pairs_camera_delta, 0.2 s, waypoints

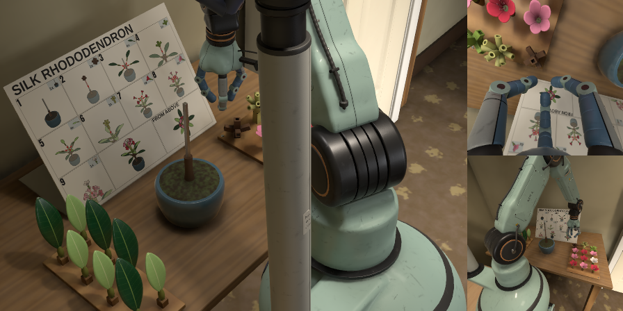R -27 -122 1480, -1 75 66, -81 38 -44, 25, tips 0 -23 146, 17 10 146, -17 10 146. Base. Camera 1016, 0 -75 -66

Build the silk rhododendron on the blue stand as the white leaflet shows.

position x=+27 y=+10 z=+24 rotation rx=+0.6 ry=+0.8 rz=+0.1 grip=+6 thumb thumb_x=+0 thumb_y=-1 thumb_z=+0 index index_x=+4 index_y=+2 index_z=+1 middle middle_x=-4 middle_y=+2 middle_z=+1 | base forward=+0 left=+0 turn_left=+0.0
